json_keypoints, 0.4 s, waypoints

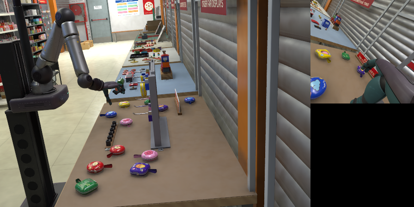R 461 -27 144, 29 30 -91, 68 60 42, 84, tips 15 -3 125, 24 96 125, 6 96 125, -10 40 66, -21 39 59. Base. Camera 702 -1714 617, -1 95 -30, 100 -1 -9
{"arm": {"points": [425.5, -63.3, 253.1, 425.2, -58.9, 122.3, 496.1, 4.0, 165.9], "thumb": [15.1, -2.9, 124.5], "index": [23.7, 96.4, 125.1], "middle": [6.5, 96.2, 125.4], "ring": [-9.8, 40.0, 65.7], "little": [-21.0, 39.3, 59.2]}, "base": [0.0, 0.0, 0.000]}

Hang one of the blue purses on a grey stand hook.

{"arm": {"points": [392.6, 21.3, 218.9, 408.7, -21.0, 96.3, 436.2, 78.3, 109.6], "index": [23.7, 96.6, 125.1], "ring": [-9.8, 39.9, 65.8], "little": [-21.3, 39.3, 58.6]}, "base": [0.2, 0.1, 0.000]}
